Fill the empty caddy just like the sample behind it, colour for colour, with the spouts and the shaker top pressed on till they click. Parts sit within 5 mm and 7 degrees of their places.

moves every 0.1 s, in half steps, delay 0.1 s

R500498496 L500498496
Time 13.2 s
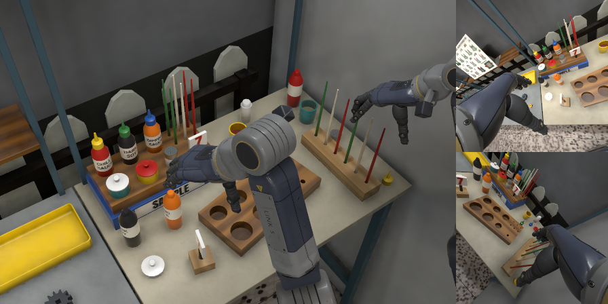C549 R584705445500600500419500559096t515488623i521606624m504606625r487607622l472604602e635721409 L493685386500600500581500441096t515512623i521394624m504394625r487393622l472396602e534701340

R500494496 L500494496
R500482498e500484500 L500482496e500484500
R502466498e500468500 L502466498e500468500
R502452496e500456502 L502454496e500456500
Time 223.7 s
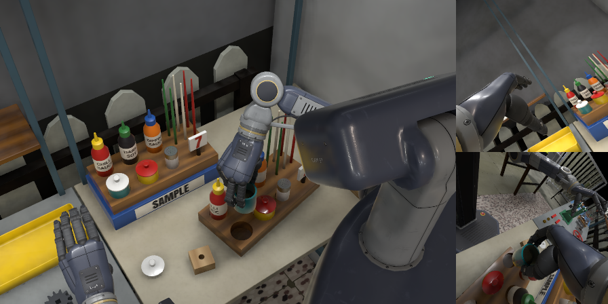C549 R510733416500600500455500411044t515512624i524571626m506572625r490542556l478542551e589704426 L437710376465550579520587454096t515512623i521394624m504394625r487393622l472396602e510732271

R498580492500482500500e493522484
R500564494500490500500
R500544496500496500500
R502524498502498500500
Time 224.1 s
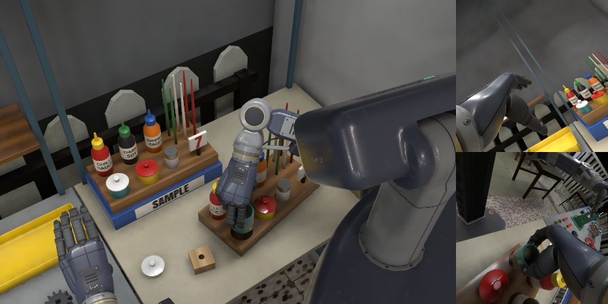C549 R509748415500600499464499407044t515512624i524571626m506572625r490542556l478542551e588709423 L437710376465550579520587454096t515512623i521394624m504394625r487393622l472396602e510732271

hold
hold
hold
hold
R500504498502500504500
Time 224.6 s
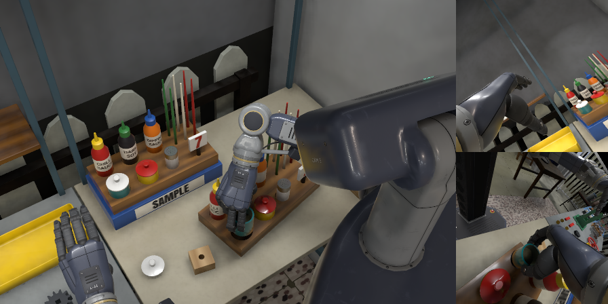C549 R509749415500600500464500407044t515512624i524571626m506572625r490542556l478542551e588709423 L437710376465550579520587454096t515512623i521394624m504394625r487393622l472396602e510732271

R498510498502500506500
R498514496502500504500
R500516498
R502520498
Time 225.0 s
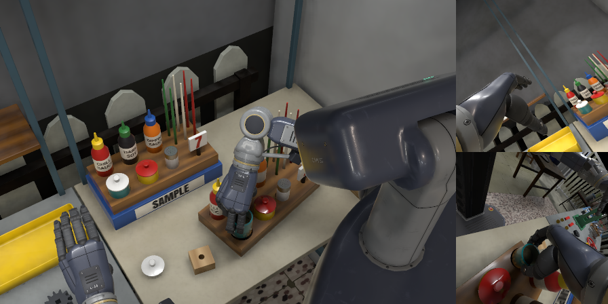C549 R509752415497600502464501407044t515512624i524571626m506572625r490542556l478542551e588710421 L437710376465550579520587454096t515512623i521394624m504394625r487393622l472396602e510732271

R502522498
R500522498
R500520498
R500514498
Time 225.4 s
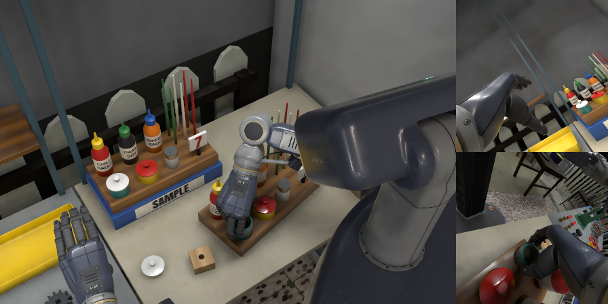C549 R509757415497600502464501407044t515512624i525571626m506572625r490542556l478542551e588712419 L437710376465550579520587454096t515512623i521394624m504394625r487393622l472396602e510732271

R502508498
hold
hold
Ri497486497m500490497r500501500
R500498498
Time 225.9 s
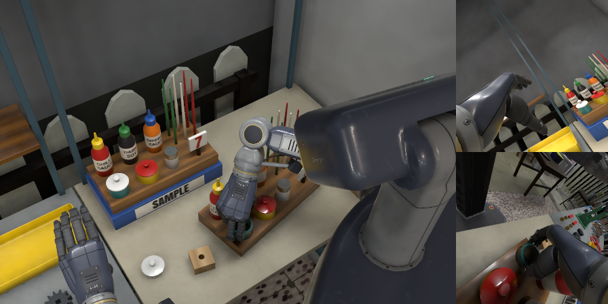C549 R509758415497600502464501407044t515512624i524571626m506572625r490542556l478542551e588712419 L437710376465550579520587454096t515512623i521394624m504394625r487393622l472396602e510732271

Rt501518498i498490498m500492498
Rt500506499i500496499m500497499
R502496500t500499500i501501500m500501500r500499500
Rt500498500i501502500m500502500
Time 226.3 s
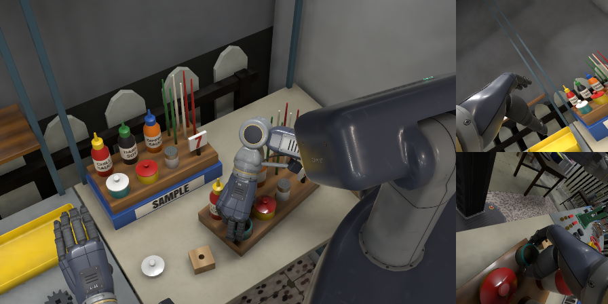C549 R509758415497600502464501407046t515511624i524572626m506572625r490543556l478542551e588712419 L437710376465550579520587454096t515512623i521394624m504394625r487393622l472396602e510732271

R500492498t500497500i500503500m500503500
R500478498t500497500i500504500m500504500
R500462496t500490500i500516500m500514500r500499504l500498504
R493452490500508500500t500493500i500514500m500513500l500499503e499486514
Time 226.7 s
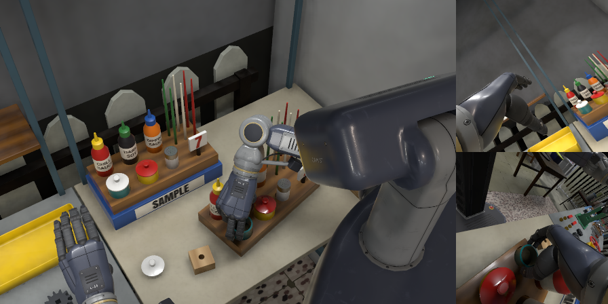C549 R509755416497600502464501407054t515507624i524576626m506576626r490542556l478542551e588711420 L437710376465550579520587454096t515512623i521394624m504394625r487393622l472396602e510732271

R481448483500516500500t500498500r500499507l501498506
R456448471498524500500t500503500
R431454456498532500500r500499504l500500503
R413470451498536500500l500500502
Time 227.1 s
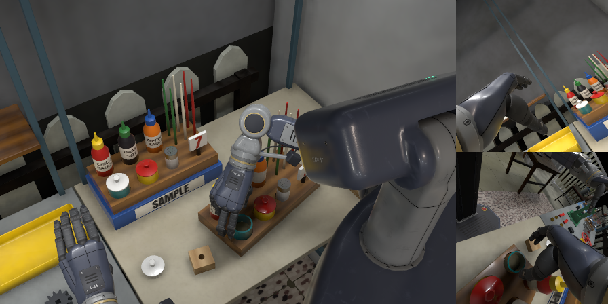C549 R502744411498600501451500413070t515504624i524588626m506588625r490541563l479539557e584711422 L438710376465550579520587454096t515512623i521394624m504394625r487393622l472396602e510732271

R403488454500538500500t500501500r500500502l500500502
R399510458500538500500e432506508
R400526464498538500500e434506502
R402540472498538500500
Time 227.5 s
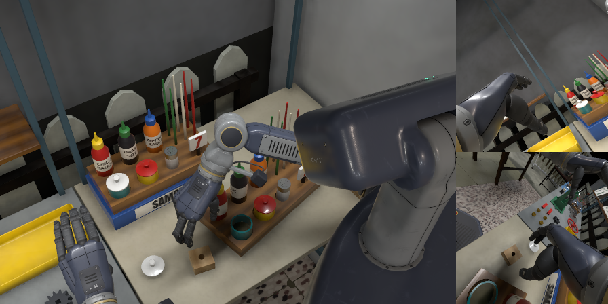C549 R480743402499600501429500430068t515505624i524588626m506588625r490540565l479539559e569712424 L437710376465550579520587454096t515512623i521394624m504394625r487393622l472396602e510732271

R406550478500536502500
R421554483500536502500
R437554488500534502500
R461546492500524502500
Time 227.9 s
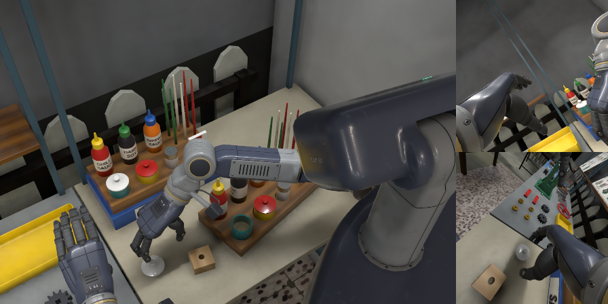C549 R462754397500600499413500451068t515505624i524588626m506588625r490540566l479539559e558715420 L437710376465550579520587454096t515512623i521394624m504394625r487393622l472396602e510732271

R482536497502514502500
R496520500
hold
R502500500500500500500
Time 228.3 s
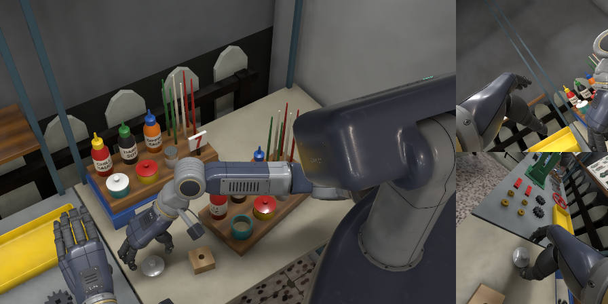C549 R457760397500600500409500460068t515505624i524588626m506588625r490540566l479539559e557717418 L437710376465550579520587454096t515512623i521394624m504394625r487393622l472396602e510732271

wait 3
R502500500
hold
R502500500
hold
hold
R504500498t500505500i499497500m500495500
R506500498
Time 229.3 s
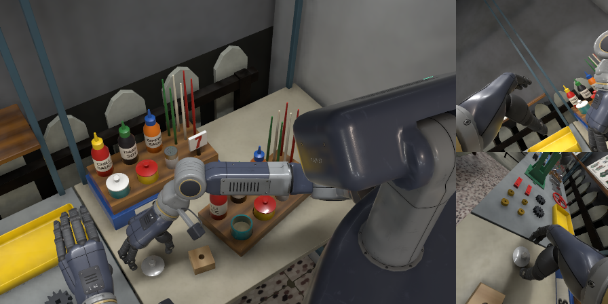C549 R457760397500600500409500460068t515505624i524588626m506588625r490540566l479539559e557717418 L437710376465550579520587454096t515512623i521394624m504394625r487393622l472396602e510732271

R504500498t500505500m500495500
R502502500t500505500i500497500m500495500
R502504500i500497500m500495500
R502506498t500504500i500497500m500495500
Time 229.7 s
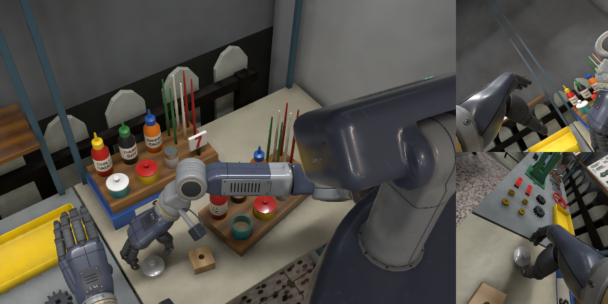C549 R458761397500600500409500460057t516511624i523585626m506581626r490540566l479539559e558717417 L437710376465550579520587454096t515512623i521394624m504394625r487393622l472396602e510732271

R502506498t499504500i500496500m500495500
R500506500t499504500m500494500
R500506500t500504500i500496500m500495500
R502504498t500504500i500495500m500494500
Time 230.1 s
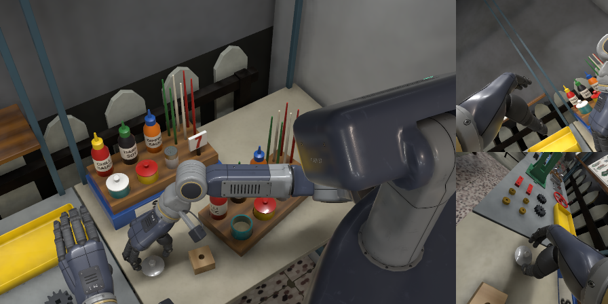C549 R458763397500600500409500460047t515516624i523581626m506575626r490540566l479539559e558717417 L437710376465550579520587454096t515512623i521394624m504394625r487393622l472396602e510732271

R502506498t500504500i500495500m500494500
R502506500t500504500i500494500m500494500
R502506500t500504500i500494500m500494500
R502506500t500504500i500493500m500494500
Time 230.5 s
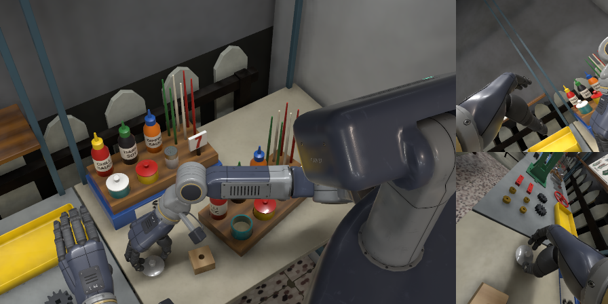C549 R458764397500600500409500460036t515520624i523574626m506567626r490540566l479539559e558718416 L437710376465550579520587454096t515512623i521394624m504394625r487393622l472396602e510732271

R502506498t500504500i500493500m500494500
R502504498t500505500i500493500m500494500
R500504498t500505500i500493500m500494500
Rt500505500i500493500m500494500
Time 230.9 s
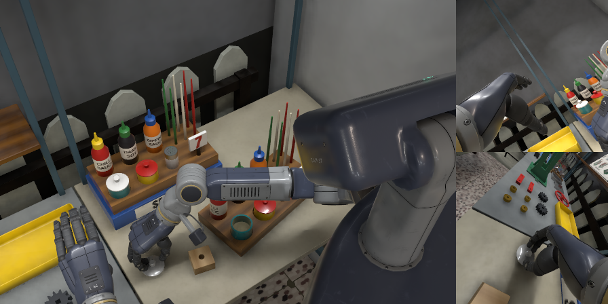C549 R458765397500600500409500460023t515525625i523566626m506560626r490540566l479539559e558718416 L437710376465550579520587454096t515512623i521394624m504394625r487393622l472396602e510732271

R502502498t500505500i500493500m500494500
Rt500505500i500493500m500494500
Rt500505500i500493500m500495500
Rt500501500i500493500m500499500
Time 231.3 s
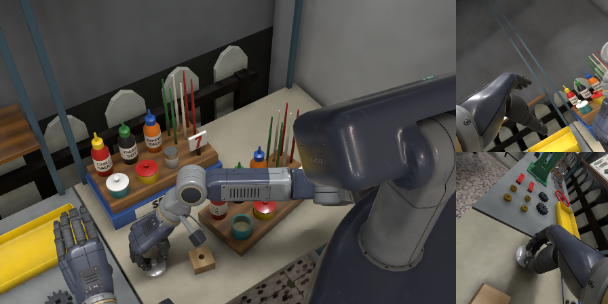C549 R458766397500600500409500460010t515530625i524557626m506553626r490540566l479539559e558718416 L437710376465550579520587454096t515512623i521394624m504394625r487393622l472396602e510732271

Rt500505499i500497499m500497499
Rt501511497i499495497m499495497r500500498l500500499
Rt501518494i498493495m499492495r500500497l501500497
Rt501514496i499496497m499494497
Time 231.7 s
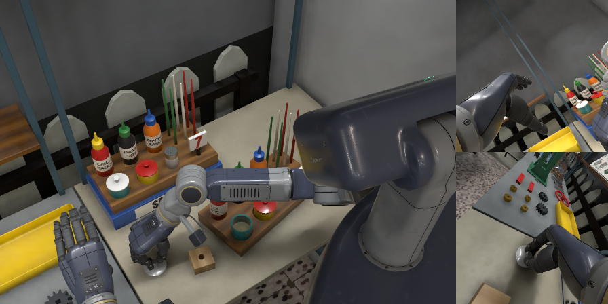C549 R458766397500600500409500460007t515531625i524554626m506552626r490540565l478539559e558718416 L437710376465550579520587454096t515512623i521394624m504394625r487393622l472396602e510732271

R502496500r500500497e496494508
R502482500t501511497i499494498r500500497l501500498
R506466502m500494497l500500498
R520454505500496500500r499500497l500500498
